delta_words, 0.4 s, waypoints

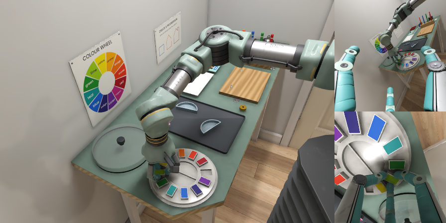R -55 631 443, 0 100 0, -100 0 0, 21, tips 0 -18 145, 16 9 145, -16 9 145. L 50 409 121, -23 7 97, 97 4 23, 142, tips 0 82 147, 71 -41 147, -71 -41 147. Base. Camera 1460, -4 66 75, 100 6 0

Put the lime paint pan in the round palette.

R up 2 tipaway 0 close 1t500499500i501500500m499500500 L right 0 tipaway 0 B500500500
